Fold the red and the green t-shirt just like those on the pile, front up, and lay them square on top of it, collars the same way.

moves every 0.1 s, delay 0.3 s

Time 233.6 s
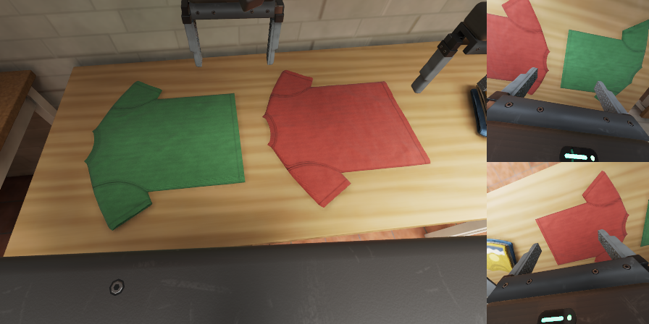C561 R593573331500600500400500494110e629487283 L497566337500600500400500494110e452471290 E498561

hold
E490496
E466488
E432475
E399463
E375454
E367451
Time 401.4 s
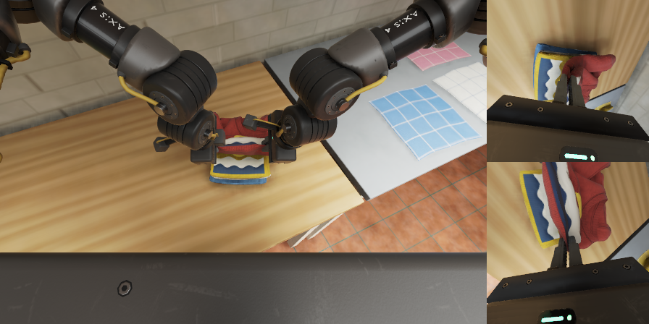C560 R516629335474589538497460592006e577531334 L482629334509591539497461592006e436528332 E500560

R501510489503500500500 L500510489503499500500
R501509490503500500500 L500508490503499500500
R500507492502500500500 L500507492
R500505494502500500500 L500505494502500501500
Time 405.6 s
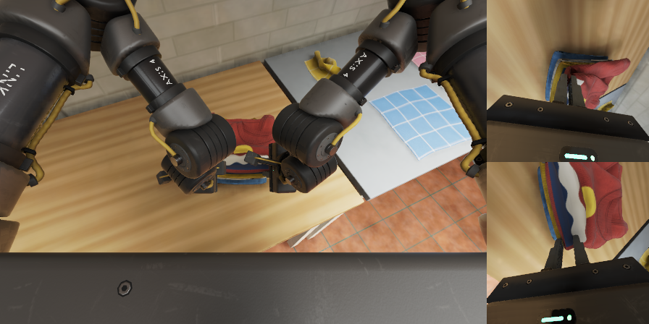C560 R516637325474586544497453588021e563538335 L482638325508588547497453588006e452537332 E500560

hold
hold
R500500500500500500497
R500500500501500500497
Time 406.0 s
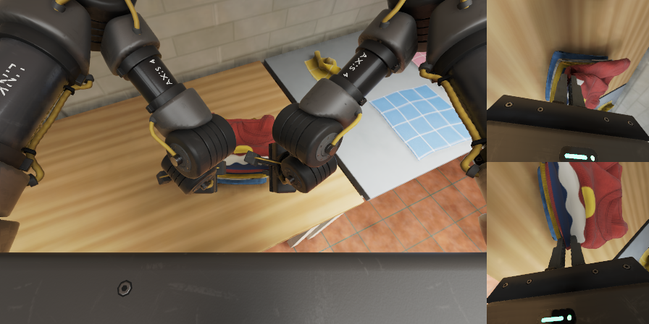C560 R516637326474586544497453588012e563538335 L482638325508588547497453588006e452537332 E500560

R500500499500500500497
hold
R500499500500500500503
hold
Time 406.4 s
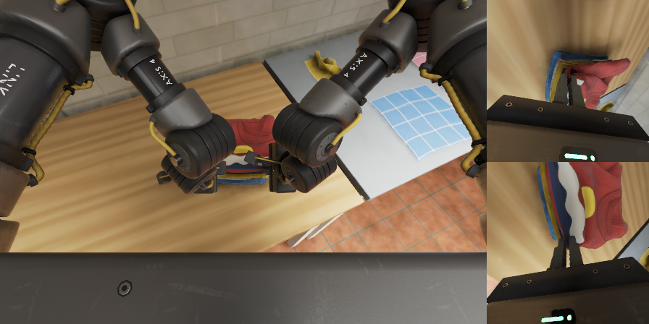C560 R516637326474586545497453588005e562538335 L482638325508588547497453588006e452537332 E500560

R500500500500500500497
L500500500
hold
hold
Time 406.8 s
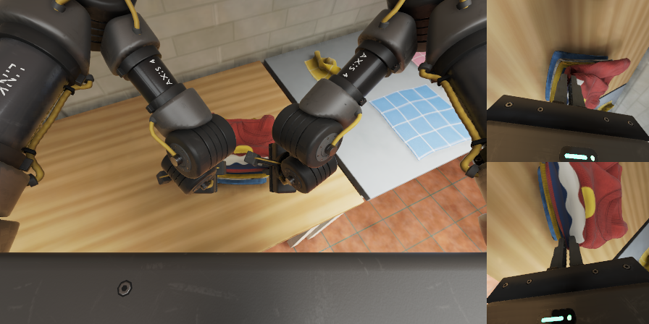C560 R516637325474586545497453588007e563538335 L482638325508588547497453588006e452537332 E500560

hold
hold
R500500500500500500504
hold
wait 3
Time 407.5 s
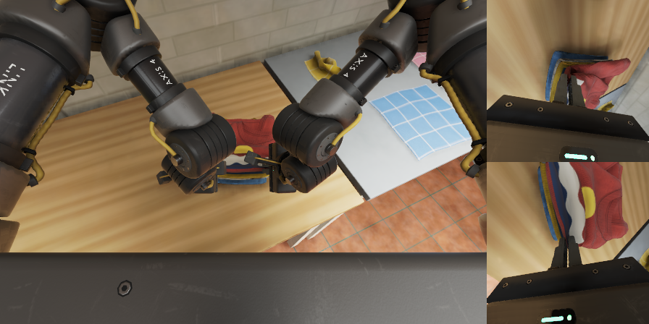C560 R516637325474586544497453588005e563538335 L482638325508588547497453588006e452537332 E500560

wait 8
R500499501 L500499501
R500497502 L500498502
R500495504 L500496504
R500494505499500500500 L500494505499500499500
R500492508 L499492508498500499500
R499490510498500500500 L499490510498500500500e481486500
